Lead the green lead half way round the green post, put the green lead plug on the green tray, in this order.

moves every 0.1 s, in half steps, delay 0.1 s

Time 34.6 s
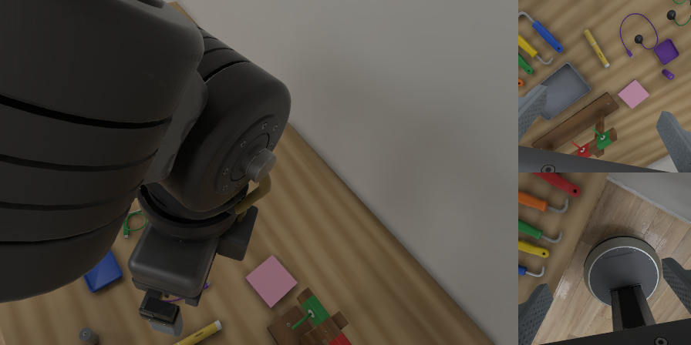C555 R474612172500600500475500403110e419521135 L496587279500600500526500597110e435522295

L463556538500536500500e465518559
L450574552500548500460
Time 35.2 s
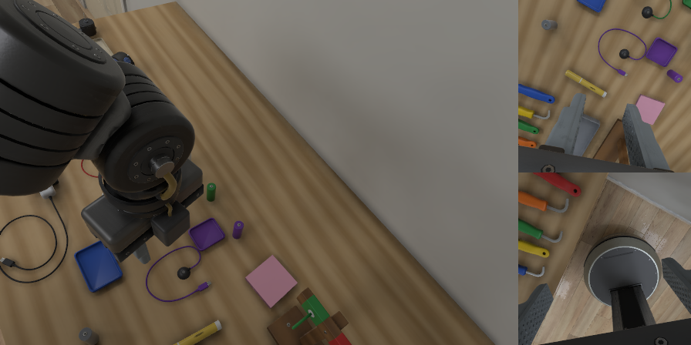C555 R474612173500600500475500403110e419521135 L483607292500600500565500576039e424530314

L439578558500558500500
L441578558500558500500
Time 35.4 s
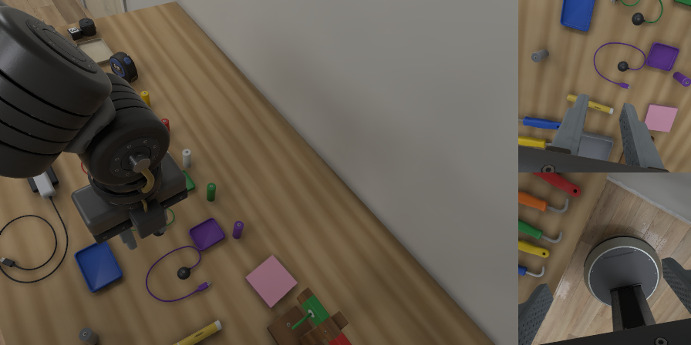C555 R474612172500600500475500403110e419521135 L476617300500600500582500557032e419534320

L442582560501558502500e454538542
L446582558503556501500e457530532
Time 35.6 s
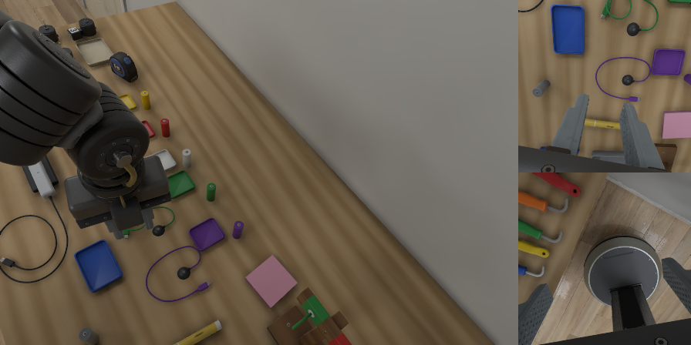C555 R474612172500600500475500403110e419521135 L470626306500600499593500538032e414540327

L446578554502552499500e458538534
L452574547502548499500e464542534
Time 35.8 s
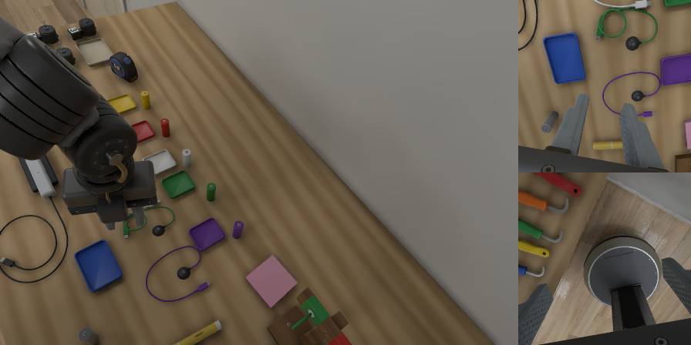C555 R474612173500600500475500403110e419521135 L464635312500600500598500519032e409543330

L456578546500544500500
L458584547501544502500
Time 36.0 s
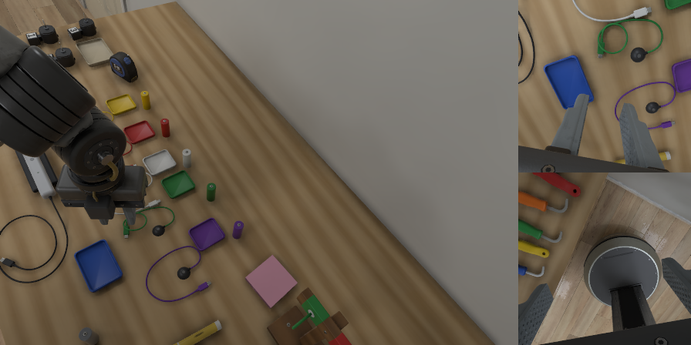C555 R474612172500600500475500403110e419521135 L459642317500600500600500502032e405548334

L465576537502536499500
L474562526502524499500
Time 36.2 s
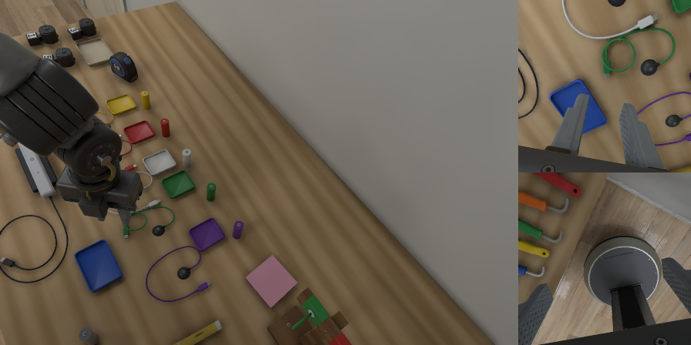C555 R474612173500600500475500403110e419521135 L456649320500600499600500490032e402553337

L485536512502514499500
L493514505
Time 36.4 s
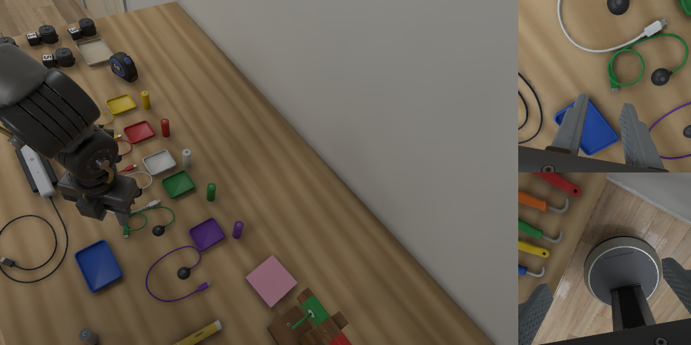C555 R474612173500600500475500403110e419521135 L452657324500600499598500479032e401556339

hold
hold
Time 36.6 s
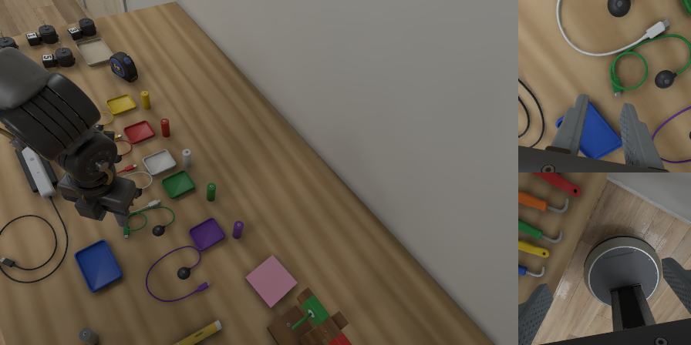C555 R474612173500600500475500403110e419521135 L452658324500600500598500478032e401557339

L503502497
L513520490
L522540485
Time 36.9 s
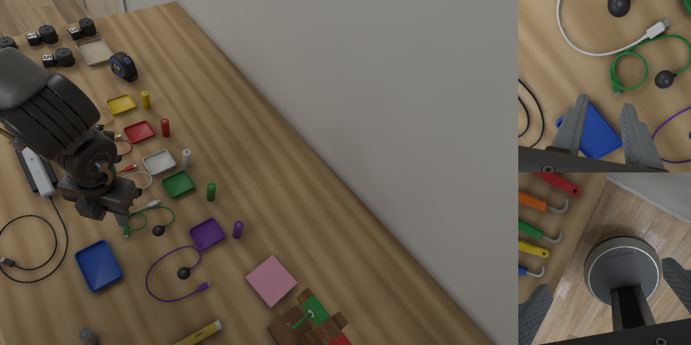C555 R474612173500600500475500403110e419521135 L452658324500600500598500478032e401557339

L521552487
L512552493501498502500
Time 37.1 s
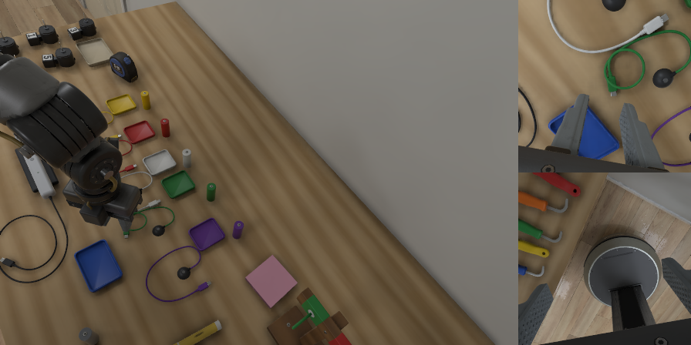C555 R474612172500600500475500403110e419521135 L454661323500600500598500478032e405560340

L504544499
L499532503
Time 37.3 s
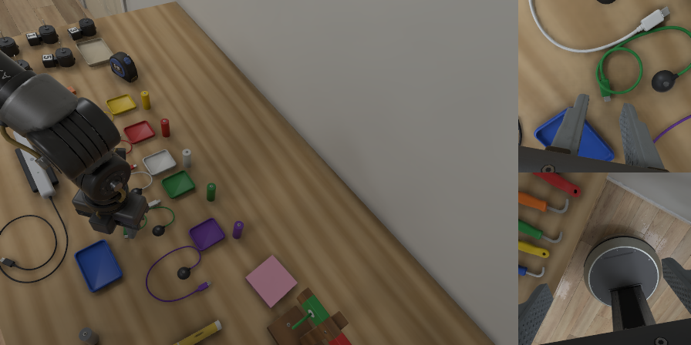C555 R474612173500600500475500403110e419521135 L456668322500600500598500478032e409565342

L499518503
L501508502
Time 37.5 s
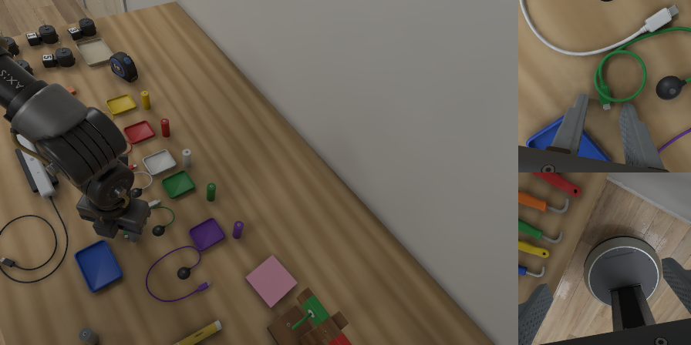C555 R474612173500600500475500403110e419521135 L456671322499600500598501479032e410567342

L501504502
hold
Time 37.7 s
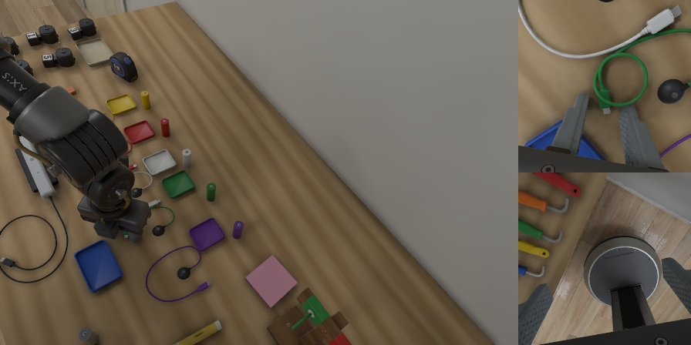C555 R474612173500600500475500403110e419521135 L456672322500600500598501479032e411568342

hold
L497498499500500500468
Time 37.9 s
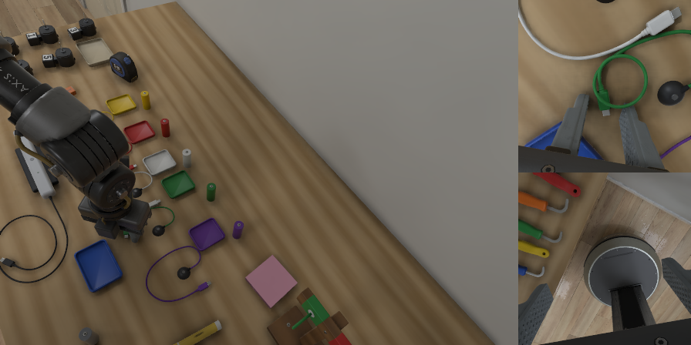C555 R474612173500600500475500403110e419521135 L456673322499600500598501479032e411568342

hold
L500500500
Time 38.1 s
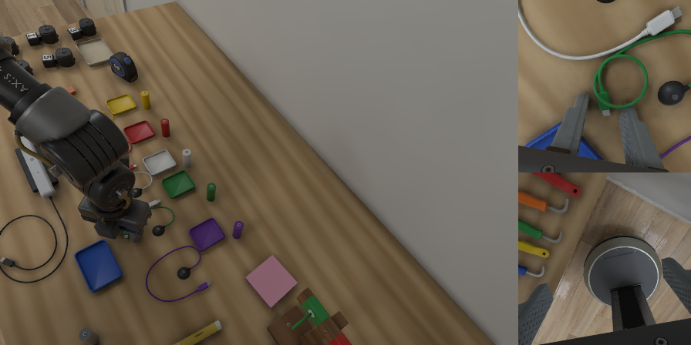C555 R474612173500600500475500403110e419521135 L456673322499600500598501479030e411568342

hold
hold
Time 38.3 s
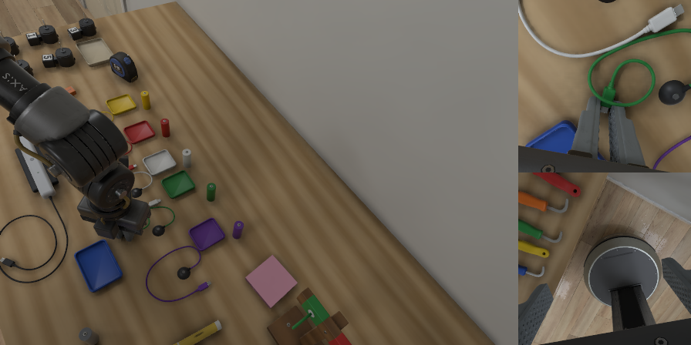C555 R474612173500600500475500403110e419521135 L456673322499600500598501479011e410568342

hold
L500498500
L500492500
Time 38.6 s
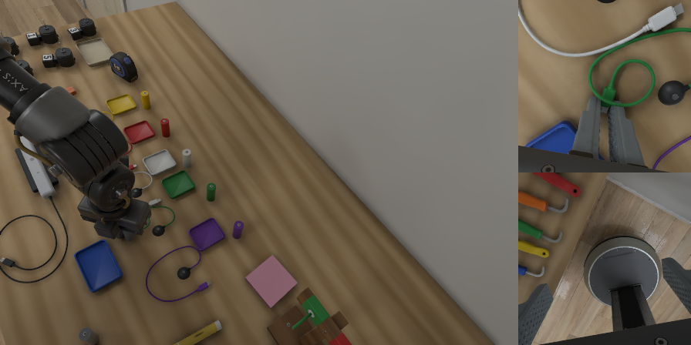C555 R474612172500600500475500403110e419521135 L456673322499600500598501479010e411568342

L500484500
L499478498
